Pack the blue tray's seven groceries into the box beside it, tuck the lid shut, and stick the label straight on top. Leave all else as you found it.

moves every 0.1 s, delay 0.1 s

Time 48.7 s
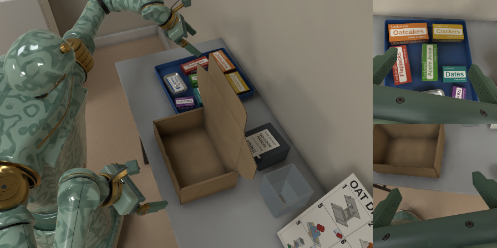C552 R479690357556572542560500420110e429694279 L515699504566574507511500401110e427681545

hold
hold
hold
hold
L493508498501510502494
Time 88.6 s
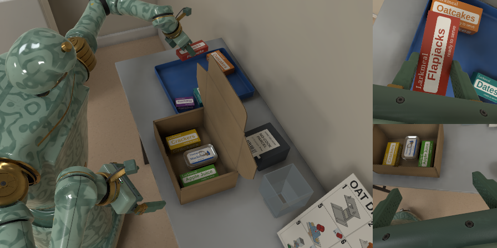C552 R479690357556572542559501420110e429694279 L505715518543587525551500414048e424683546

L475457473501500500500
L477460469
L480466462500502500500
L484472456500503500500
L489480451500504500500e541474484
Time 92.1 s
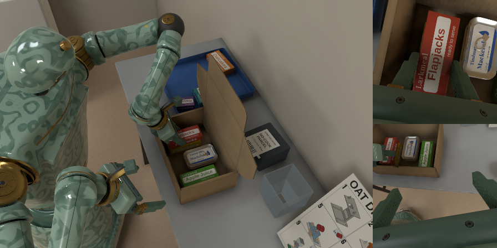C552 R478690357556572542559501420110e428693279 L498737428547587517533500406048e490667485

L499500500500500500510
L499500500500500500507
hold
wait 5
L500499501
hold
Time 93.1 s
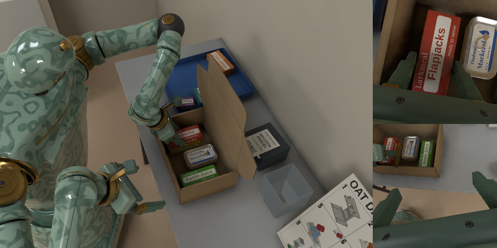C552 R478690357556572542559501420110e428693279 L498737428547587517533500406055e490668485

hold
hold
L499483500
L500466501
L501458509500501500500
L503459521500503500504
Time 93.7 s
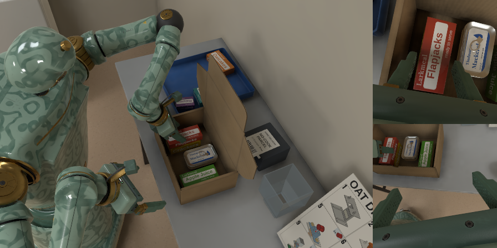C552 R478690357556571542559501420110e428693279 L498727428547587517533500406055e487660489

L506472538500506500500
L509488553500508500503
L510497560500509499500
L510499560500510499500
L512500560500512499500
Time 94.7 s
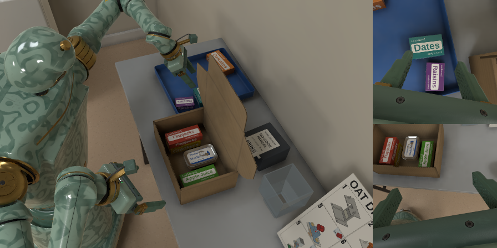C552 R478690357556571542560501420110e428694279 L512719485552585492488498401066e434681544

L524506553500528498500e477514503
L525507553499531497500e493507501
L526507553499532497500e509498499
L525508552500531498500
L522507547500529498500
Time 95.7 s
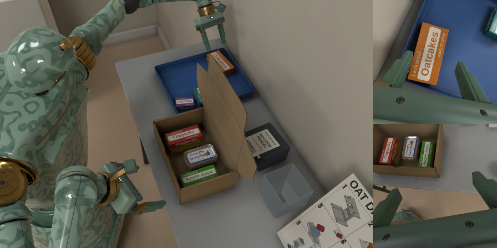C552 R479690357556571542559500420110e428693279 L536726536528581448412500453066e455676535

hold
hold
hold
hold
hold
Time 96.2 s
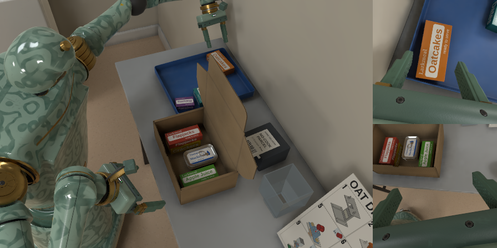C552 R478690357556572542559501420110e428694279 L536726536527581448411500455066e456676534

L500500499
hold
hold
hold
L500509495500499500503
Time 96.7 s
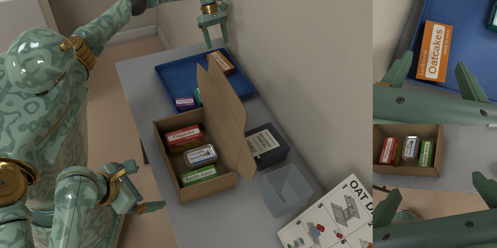C552 R478690357556572542559501420110e428694279 L536726536526581448411500455066e456676534

L502519491500499500504
L503524491500498500500
L503523490
L503520490500499499500
L504516491
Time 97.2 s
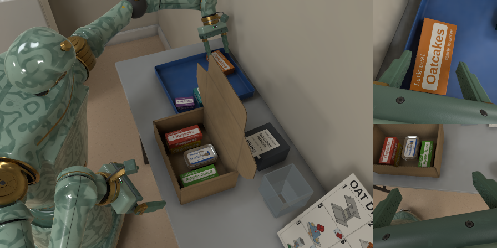C552 R478690357556572542559501420110e428694279 L538738531528581448412500453070e456680534

L504514492
L504512492
L502506495
L500501499
hold
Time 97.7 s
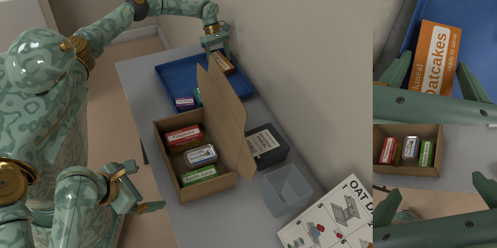C552 R478690357556572542559501420110e428694279 L540743528528581448412500452070e458681533

L500499500500500500496
hold
L499500500500500500496
hold
L500499500500500500496
L500499500
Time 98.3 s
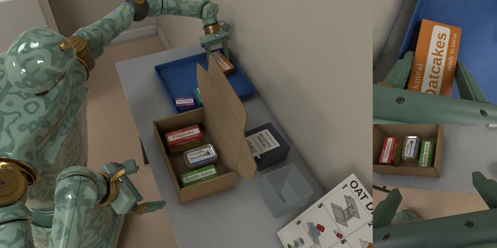C552 R478690357556572542559501420110e428694279 L540743528528581448412500452060e458681533

L500499500500500500496
L499499500
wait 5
L499498501
hold
hold
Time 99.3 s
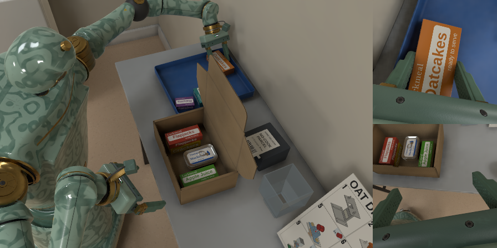C552 R479690357556572542559501420110e428694279 L540743528528581449412500452059e458681533

hold
L499483500
L499467499
L495457498
L489456495
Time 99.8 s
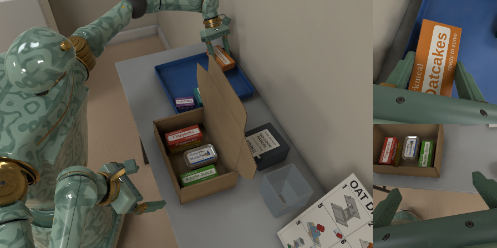C552 R479690357556572542559501420110e428694279 L539731528528581449412500452059e455678535

L475462490
L462470484
L453477481
L451481479
L451483476
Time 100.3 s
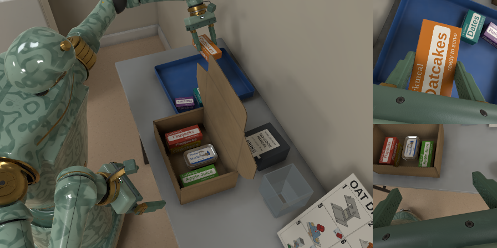C552 R478690357556572542560501420110e428694279 L519716520529581449412501452059e432682544

L453484472e462523504
L457486466e471523501
L463488459
L472491452
L480494447500500500500
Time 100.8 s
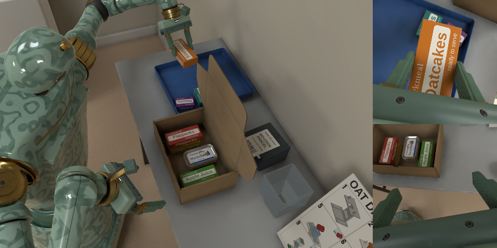C552 R478690357556572542559501420110e428693279 L498709500529581449412501452059e418691545

L488497444
L494499444e518491500
L496499443e526486499
L497499443
L497500444
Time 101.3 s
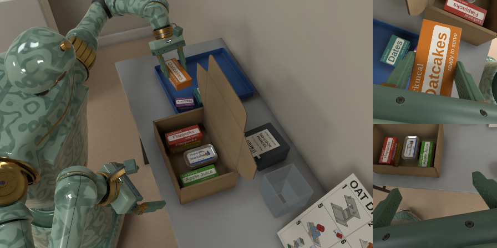C552 R479690357556572542559501420110e429694279 L495708470529581450413501452059e428684545

L497500443
L499500444499499500500
L501500444499495500500
L506502446499487500500e552459467
L511503447499479500500
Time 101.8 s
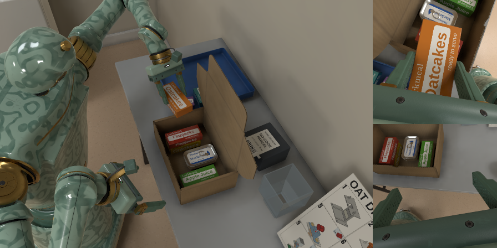C552 R478690357556572542559500420110e429694279 L496709440534581453418501443059e453665534

L514503455499473500500
L516503464499470499500
L517504474499468499500
L517504479499467500500
L516504483500467500500e524480444
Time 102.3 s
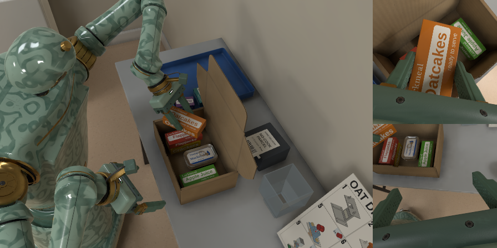C552 R479690357556572542559500420110e429693279 L505711422554581477461500408059e476650505

L516504485500467499500
L515504487500468499500
L515505487500468500500
L513504488500471500500
L511503489500475499500
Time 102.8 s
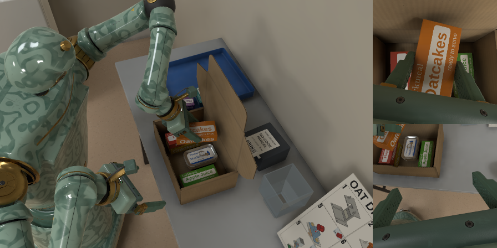C552 R479690357556572542559501420110e428693279 L513714414557581512521500402059e484645476

L506501494500485499500
hold
hold
L499499500
L499501499
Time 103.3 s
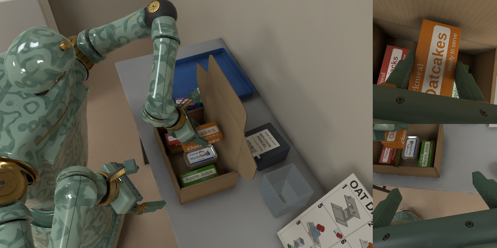C552 R478690357556572542559501420110e428693279 L515714413555581520533500406059e485645470

L499510499
L498520500
L498529500
L499532500
L499532500
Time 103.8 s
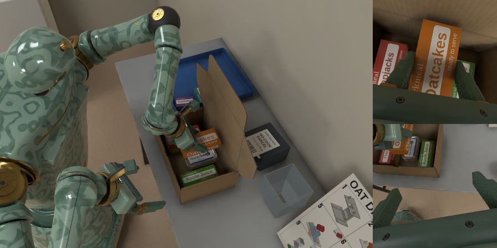C552 R479690357556572542559501420110e428693279 L514727412555581520533500406059e488653467

L499528500
L499520500
L499512500
L499505500
L499501500
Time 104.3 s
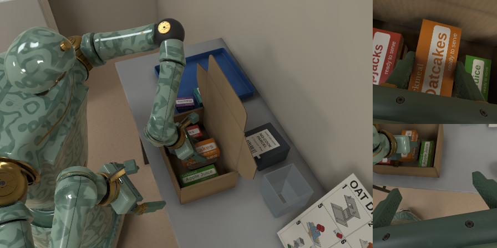C552 R479690357556572542559501420110e428693279 L514737412556581520533500406059e490659465

hold
hold
L499500500500500500510
L500500500500500500506
hold
hold
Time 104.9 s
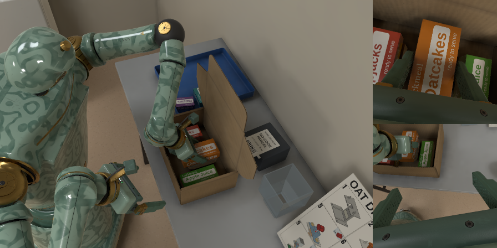C552 R478690357556572542559501420110e428694279 L514737412555581520533500406065e490659466

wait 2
L499483500
L499466502
Re500499500 L497457509500501501500e489470516
L495459519500502502500
L491472537499503504500
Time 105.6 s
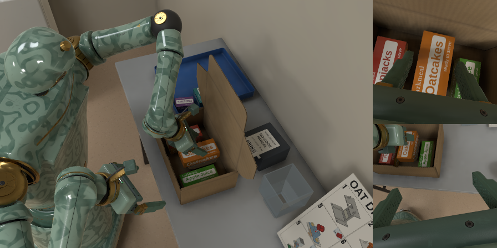C552 R478690357556571542560501420110e428693279 L514722415555581519532500405065e486648473

L488489552499504505497
L486498560499506505500
L485502560499506506500
L485505561499505506500
L485508561500505506500
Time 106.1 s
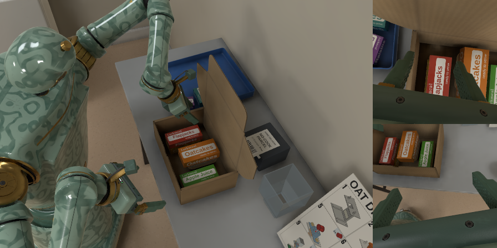C552 R478690357556571542560501420110e428693279 L508718443549586511523500403062e473650510

L485513559500506506500
L486517553499506506497
L489518544499504505500e458540541
L492516532500503504500e469537528
L496510517e483520514
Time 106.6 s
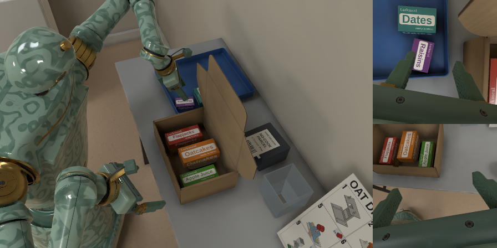C552 R478690357556571542560501420110e428693279 L501726472541591505513500401059e450669537

L498504506
hold
L500499500500500500500
hold
hold
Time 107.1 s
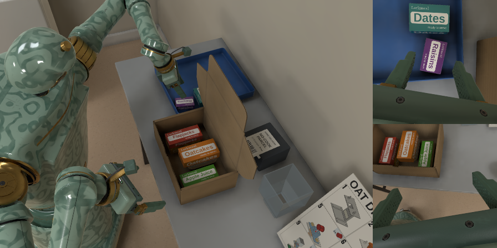C552 R478690357556572542559501420110e428693279 L500727474540591505512500401059e449671538

hold
L498511500
L497521499
L498525499
L499524500
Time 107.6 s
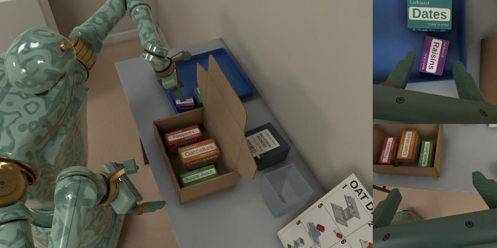C552 R478690357556572542559501420110e428693279 L500735474540591505512500401059e450673537

L502521500
L505517501
L506515501
L505513501
L503507500
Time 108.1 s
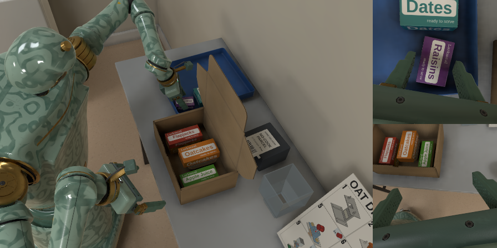C552 R478690357556572542559501420110e428693279 L503745475540592505512500401059e453675536

L501502500
hold
L499499500500500500496
hold
hold
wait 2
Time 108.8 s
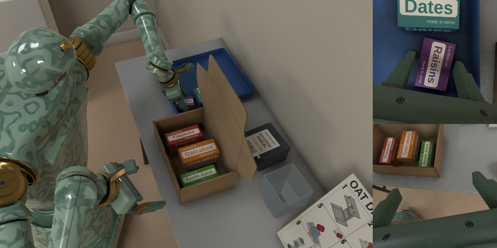C552 R478690357556572542559501420110e428693279 L503745474540592505512500401056e453675536

L500500500500500500496
hold
L499499500500500500496
L499499500
L500499500500500500496
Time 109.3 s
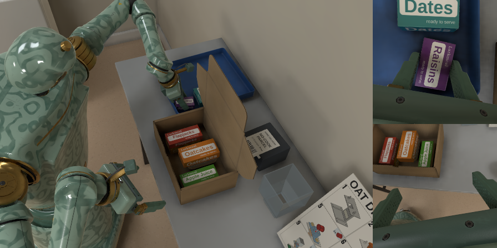C552 R478690357556572542559501420110e428693279 L503745474540592505512500401048e453675536

L500500500
L500500500500500500496
hold
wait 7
L500486500
L499469500
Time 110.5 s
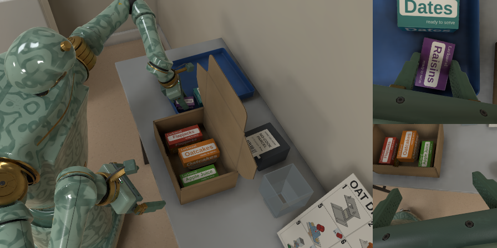C552 R479690357556572542559501420110e428693279 L503743474540592505512500401045e453675536

L498458498
L497454493500499499500
L493455483500498500500
L490459473501497500500
L491465462501496500500
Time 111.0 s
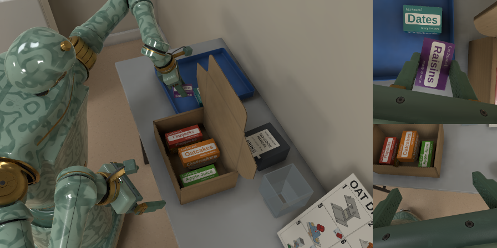C552 R478690357556572542559501420110e428693279 L500720467540591506514500401045e456665533

L495473455500496500500
L502483450500496500500e540471453
L509492447500496500500e539476448
L514498446499496500500e535484445
L517502445499496500500
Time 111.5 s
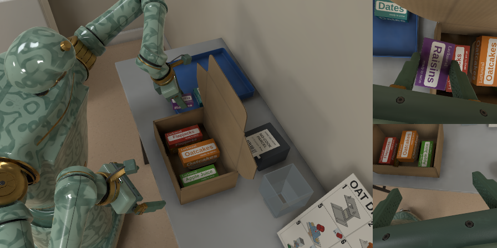C552 R478690357556572542559500420110e428693279 L502712440539591510522501403045e476651506

L518505447499497499500
L519506447499497499500
L520506448499496499500
L520506448499496499500
L520506448499497499500
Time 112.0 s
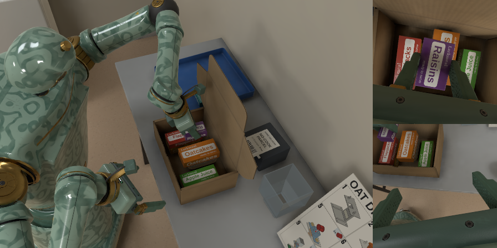C552 R478690357556572542559500420110e428693279 L512714411538592513530501404045e487652476

L519506452500497499500
L515505462
L510503474499499499500
L506502487499499499500
hold
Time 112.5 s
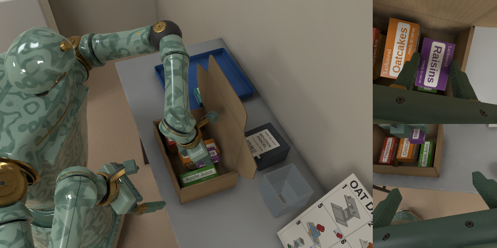C552 R478690357556572542559501420110e428693279 L518717393538591514533501406045e488655457

hold
hold
L500509501
L500520502
L500528501
L499531501
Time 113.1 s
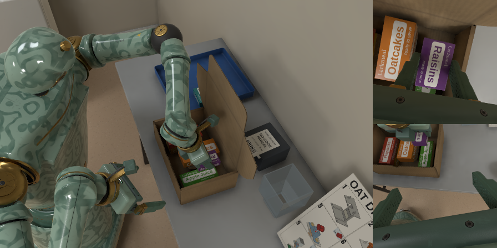C552 R478690357556572542559501420110e428693279 L519723394538591514533500406045e489660457

L499530500
L499525500
L499518500
L499511500
L499505500
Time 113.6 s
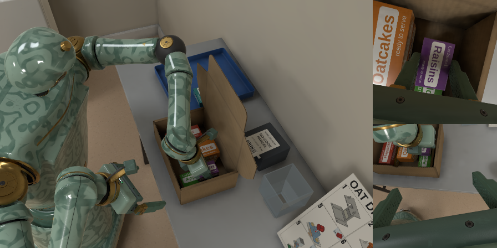C552 R479690357556572542559501420110e428693279 L519737394538591514533500406045e491667456

hold
hold
L500500500500500500500
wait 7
L500500500500500500510
L500500500500500500506
hold
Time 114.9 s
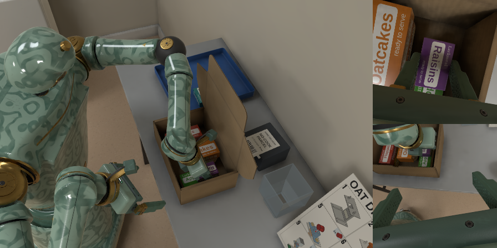C552 R478690357556572542559501420110e428693279 L519737394539591514534500406055e491667456

hold
hold
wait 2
L499497500
L499485500
L499472502500500501500
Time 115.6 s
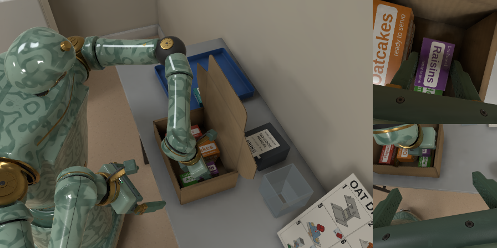C552 R479690357556572542559501420110e428693279 L519734394539591514533500406051e491666456

L497463507
L494460515500500500506
L488471531
L482485545500500500506
L480495553
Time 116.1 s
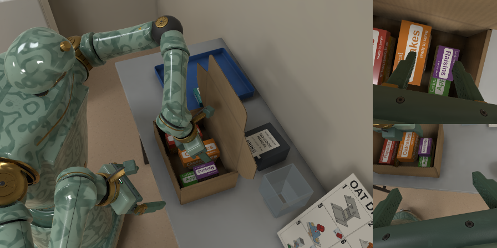C552 R478690357556571542560501420110e428693279 L514718406539591513533500406061e489654470

L480499555500501500503
L482500556500505499500
L485500556499509499500
L489500557499515497500
L493500555498520495500
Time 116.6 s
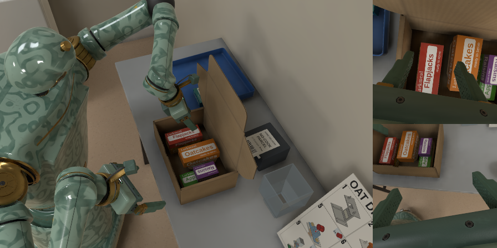C552 R479690357556571542560501420110e428693279 L506718437543590506519497402064e479655505

L497500553497524495500
L500500550497528494503
L502500545497529492500
L503500542497530492500
L505502539497530493500
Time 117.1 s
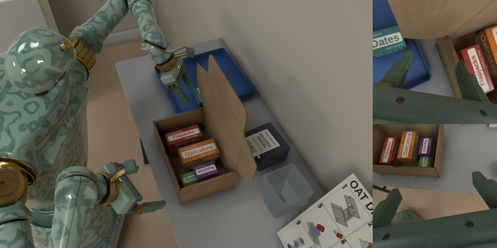C552 R478690357556571542560501420110e428693279 L507718463550583475466492406067e444675540

L507505537496530493500
L509508535496530492500
L511510533496531491500
L512512530496531492500
L513514527496530492500
